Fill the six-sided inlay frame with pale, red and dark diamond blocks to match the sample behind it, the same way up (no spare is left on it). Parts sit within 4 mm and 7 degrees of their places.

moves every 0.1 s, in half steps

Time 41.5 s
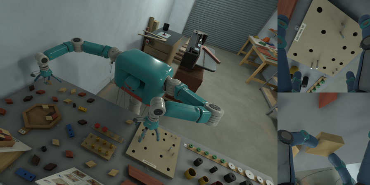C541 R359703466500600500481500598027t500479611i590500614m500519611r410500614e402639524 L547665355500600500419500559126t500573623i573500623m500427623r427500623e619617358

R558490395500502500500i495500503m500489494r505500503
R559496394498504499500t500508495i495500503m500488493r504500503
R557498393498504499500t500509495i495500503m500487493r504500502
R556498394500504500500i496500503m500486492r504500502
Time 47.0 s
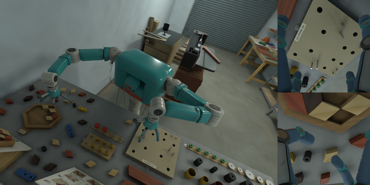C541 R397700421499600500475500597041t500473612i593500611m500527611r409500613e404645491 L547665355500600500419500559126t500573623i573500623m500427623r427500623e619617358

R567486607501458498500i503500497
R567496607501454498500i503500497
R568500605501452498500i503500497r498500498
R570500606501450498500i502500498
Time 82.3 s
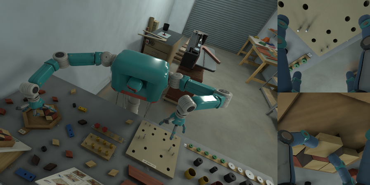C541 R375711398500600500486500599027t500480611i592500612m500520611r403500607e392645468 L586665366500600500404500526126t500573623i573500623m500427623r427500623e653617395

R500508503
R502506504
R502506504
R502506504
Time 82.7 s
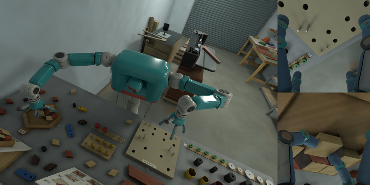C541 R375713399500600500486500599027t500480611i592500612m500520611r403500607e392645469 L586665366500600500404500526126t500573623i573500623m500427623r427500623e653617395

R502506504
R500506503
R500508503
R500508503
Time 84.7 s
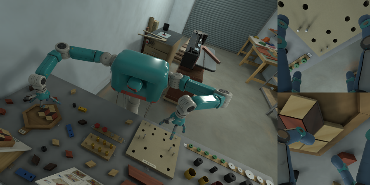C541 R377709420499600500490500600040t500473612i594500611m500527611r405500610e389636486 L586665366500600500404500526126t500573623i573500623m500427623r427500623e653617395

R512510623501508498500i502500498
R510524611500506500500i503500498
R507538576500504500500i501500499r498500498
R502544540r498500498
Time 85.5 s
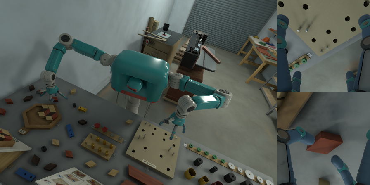C541 R379718441500600500494500600040t500473612i595500610m500527611r407500611e392625501 L586665366500600500404500526126t500573623i573500623m500427623r427500623e653617395

R499498502t500505500i502500498m500495500
R500508503500502500500t500506500r497500497
R504514505m500495500
R503510502t500504500m500495500
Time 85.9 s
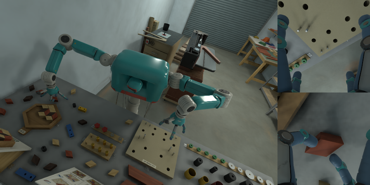C541 R379720441500600500495500600030t500479612i594500610m500522611r407500611e391626501 L586665366500600500404500526126t500573623i573500623m500427623r427500623e653617395

Rt500503500i502500498m500495500
Rt500498500m500497500
Rt500502497i501500499m500494496r497500498
Ri499500500r499500499
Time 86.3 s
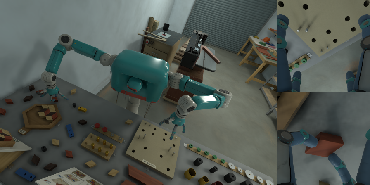C541 R379720441500600500495500600027t500479611i594500611m500519611r406500611e391626501 L586665366500600500404500526126t500573623i573500623m500427623r427500623e653617395

R500494500t500505498m500494497
R502472501500502500500i499500500r501500501
R500446497500504500500t500505498m500493497r504500503
R494424472500516500500t500505497i501500499m500491496
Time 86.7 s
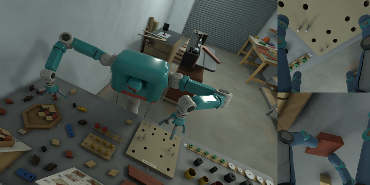C541 R378713440500600500498500600027t500479611i589500615m500520611r408500612e392623502 L586665366500600500404500526126t500573623i573500623m500427623r427500623e653617395

R487420445498532499500t500506497i501500499m500490495
R482444415498550499500t500507496i501500499m500489494r504500503
R478472397500562500500i501500499m500488493r505500503e481562423
R475490388500568500500t500508495m500487492r505500503e488568405
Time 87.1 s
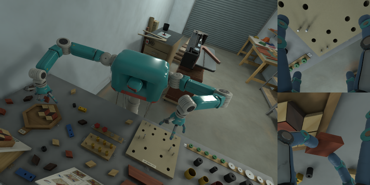C541 R374703420500600500537500593027t500479612i586500616m500519612r413500616e390630492 L586665366500600500404500526126t500573623i573500623m500427623r427500623e653617395

R475498388500570500500e498562395
R477506392500568500500t500510494i502500499m500486491r504500502e509554386
R478514397499560502500m500485491r504500502
R483528427499540502500t500511493i501500499m500484490r504500503
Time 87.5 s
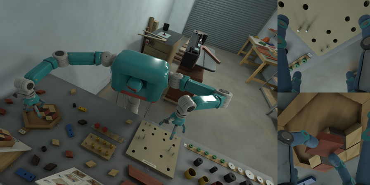C541 R370705397501600500575499566026t500479612i587500616m500519612r418500618e392642468 L586665366500600500404500526126t500573623i573500623m500427623r427500623e653617395

R491534463499520502500
R494522488499508502500t500512492i499500501m500483488r504500502
R498506499i496500502m500482488r503500501
hold
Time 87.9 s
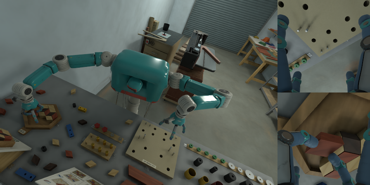C541 R369709394500600500579500561026t500479612i585500617m500520612r422500621e394646461 L586665366500600500404500526126t500573623i573500623m500427623r427500623e653617395

Rr503500501
R499498502i496500502
R499500502i495500503 L500498503
R499504502
R500508503500502500500i496500502
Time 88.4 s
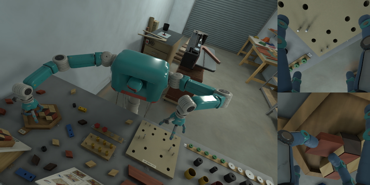C541 R368710394500600500579500561026t500479612i579500620m500519612r424500621e394646461 L586665366500600500404500526126t500573623i573500623m500427623r427500623e653617395

R500508503
R500506503
R502506504
R505506504i499500500
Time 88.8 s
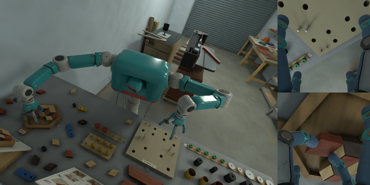C541 R369712394500600500580500561026t500479612i577500622m500519612r424500621e394647461 L586665366500600500404500526126t500573623i573500623m500427623r427500623e653617395

R503506502
R502506501
R502508501
R502508501
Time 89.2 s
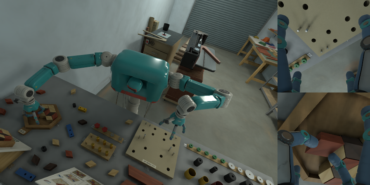C541 R369715394500600500580500561026t500479612i576500622m500519612r424500621e394648462 L586665366500600500404500526126t500573623i573500623m500427623r427500623e653617395

R502508501
R500504503
hold
hold
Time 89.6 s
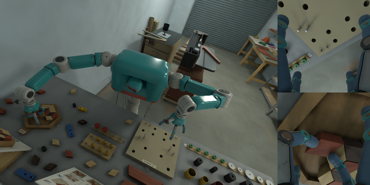C541 R369716394500600500580500561026t500479612i576500622m500519612r424500621e394649462 L586665366500600500404500526126t500573623i573500623m500427623r427500623e653617395

R500498500
Rt500506497m500491495
Rt500499500m500500501
R502498501t500498500m500502500
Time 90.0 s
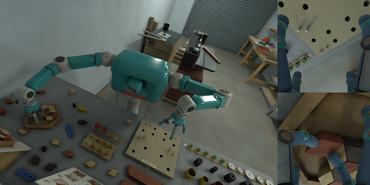C541 R369716394500600500580500561027t500479612i576500622m500519612r424500621e394649461 L586665366500600500404500526126t500573623i573500623m500427623r427500623e653617395

Rt500497500m500503500
Rt500495500m500505500
R500494503t500495500i507500497m500508500r493500497
R500482503i511500494m500508500r487500493
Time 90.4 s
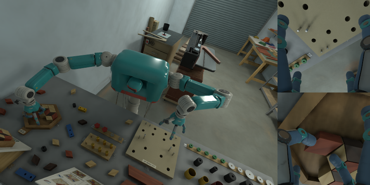C541 R369716394500600500580500561035t500475612i577500621m500523611r423500621e394649461 L586665366500600500404500526126t500573623i573500623m500427623r427500623e653617395

R503464500i512500493m500504500
R518438486500496500500i511500493r489500493
R535420471500488500500i510500493m500499500r490500493
R561436451500476500500i508500494
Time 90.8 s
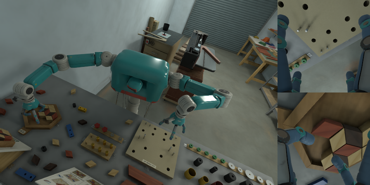C541 R373704391500600500577500564041t500473612i590500613m500527611r409500613e394644461 L586665366500600500404500526126t500573623i573500623m500427623r427500623e653617395

R582464432500462500500i506500495r495500496
R593486422500452500500
R591494421500446500500
R593498422500444500500
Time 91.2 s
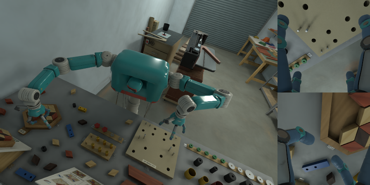C541 R392700375500600500551500586040t500473612i596500609m500527611r404500609e400644448 L586665366500600500404500526126t500573623i573500623m500427623r427500623e653617395

R593498422500446500500
R594500421500450500500
R590508425500454500500
R567542446500468500500
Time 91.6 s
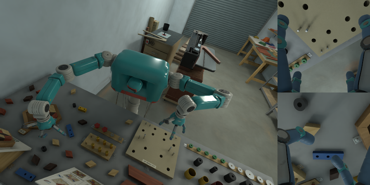C541 R412701358500600500514500599040t500473612i596500609m500527611r404500609e414645431 L586665366500600500404500526126t500573623i573500623m500427623r427500623e653617395

R540574468500482500500
R517578488
R504558498
R499530502
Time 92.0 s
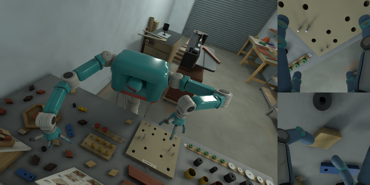C541 R418716354500600501507499600040t500473612i596500609m500527611r404500609e422652425 L586665366500600500404500526126t500573623i573500623m500427623r427500623e653617395

hold
R499498502
hold
R500498503t500505500m500496500
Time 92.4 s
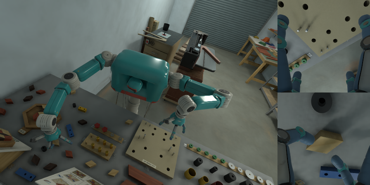C541 R418718354500600500507500600040t500473612i596500609m500527611r404500609e422653425 L586665366500600500404500526126t500573623i573500623m500427623r427500623e653617395

R499506502t500506500m500495500
R499514502m500495500
R500510500t500504500m500495500
Rt500503500m500495500
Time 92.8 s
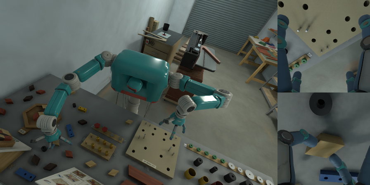C541 R418720353500600501507499600030t500479612i596500609m500522611r404500609e423654425 L586665366500600500404500526126t500573623i573500623m500427623r427500623e653617395

Rt500498499m500499499
Rt500502497i499500501m500494496r501500500
R500498503i496500503r502500502
R500492503t500504498i495500504m500494497r502500502
